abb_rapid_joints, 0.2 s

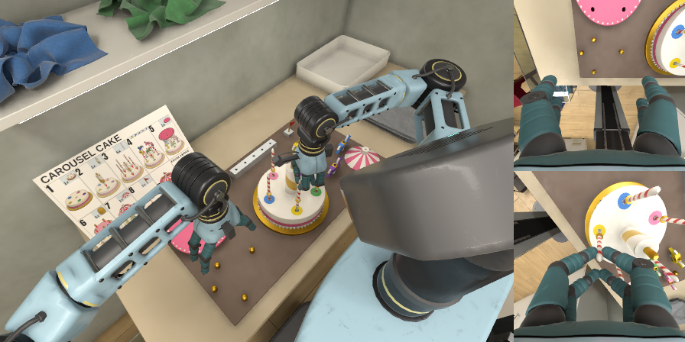R joints 101 65 -90 137 -80 93 -77, 330 -192 1076, 0 -1 -100, 87 -50 1, 4, tips 18 -9 131, 19 11 131, -19 6 130, -19 -6 130. L joints 103 37 -84 124 -74 95 -2, 340 76 1119, 0 0 -100, 0 -100 0, 112, tips 19 66 131, 19 -66 131, -19 -66 131, -19 66 131. Torso joints 760. Base. Camera 97 168 1664, 47 -39 -79, -69 -72 -6
T_ROB_R: MoveAbsJ [101.2,64.7,-90.4,137.4,-80.1,93.3,-77.3], vmax, fine, tool0;
T_ROB_R: g_MoveTo 3.6;
T_ROB_R: Set_thumb [18.4,-9.2,130.8];
T_ROB_R: Set_index [18.6,10.5,130.7];
T_ROB_R: Set_middle [-18.6,6.4,130.3];
T_ROB_R: Set_ring [-18.6,-6.0,130.2];
T_ROB_L: MoveAbsJ [103.1,36.8,-84.4,123.6,-73.8,95.2,-1.9], vmax, fine, tool0;
T_ROB_L: g_MoveTo 111.7;
T_ROB_L: Set_thumb [18.6,66.1,131.0];
T_ROB_L: Set_index [18.6,-66.1,131.0];
T_ROB_L: Set_middle [-18.6,-66.1,131.0];
T_ROB_L: Set_ring [-18.6,66.1,131.0];
Set_torso [759.8];
Set_base [0.0,0.0,0.0];

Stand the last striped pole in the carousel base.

T_ROB_R: MoveAbsJ [100.4,64.7,-91.0,137.5,-81.3,92.7,-77.2], vmax, fine, tool0;
T_ROB_R: g_MoveTo 0.0;
T_ROB_R: Set_thumb [18.4,-5.4,129.3];
T_ROB_R: Set_index [18.6,4.0,128.3];
T_ROB_R: Set_middle [-18.6,0.5,128.0];
T_ROB_R: Set_ring [-18.6,-0.6,127.9];
Set_base [-0.1,0.0,0.0];
